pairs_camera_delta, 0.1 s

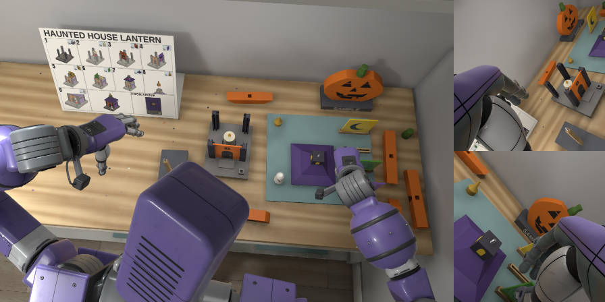R 332 51 1026, 28 31 91, 0 -95 32, 17, tips 15 31 124, 24 62 125, 6 63 125, -10 40 66. L -236 -1 792, 0 37 93, -59 75 -30, 96, tips 15 12 123, 21 -106 124, 4 -106 125, -13 -107 122. Base. Camera 1146, 0 -37 -93

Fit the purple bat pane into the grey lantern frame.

R: position x=+51 y=+17 z=+4 rotation rx=+1.0 ry=+2.1 rz=-0.7 grip=-1 thumb thumb_x=+0 thumb_y=+0 thumb_z=+0 index index_x=+0 index_y=+0 index_z=+0 middle middle_x=+0 middle_y=+0 middle_z=+0 ring ring_x=+0 ring_y=+0 ring_z=+0 | L: rotation rx=+0.0 ry=-0.1 rz=+0.0 | base forward=+0 left=+0 turn_left=+0.0
